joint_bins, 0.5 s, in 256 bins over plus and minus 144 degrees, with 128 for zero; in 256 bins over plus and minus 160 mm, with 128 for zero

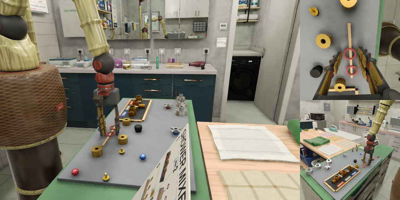R joints 14 29 37 99 -1 15 -104, 498 -120 921, 0 0 -100, -100 0 0, 47. Torso joints 411. Base. Camera 778 -817 1307, -14 93 -33, 99 14 -2

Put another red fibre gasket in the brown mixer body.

128 128 128 128 128 128 128 65 128 128 128 128
